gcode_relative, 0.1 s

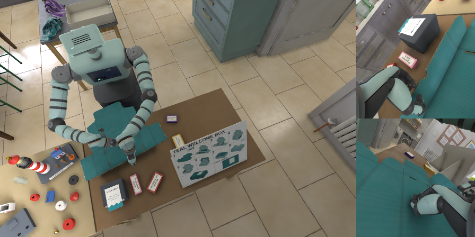R 545 -10 771, -11 14 -98, 32 94 10, 0, tips 28 56 84, 17 36 53, 4 34 54. L 678 45 837, -31 2 -95, -95 6 31, 8, tips 13 -20 90, 17 -45 81, 5 -37 62. Base. Camera 1030 251 1878, -44 10 -89, 29 96 -4

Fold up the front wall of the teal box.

T2 G91 G1 X0.0 Y0.0 Z0.0 A0.0 B0.0 C0.0 S14.6
T2 M100 (index) -0.5 -3.4 2.0
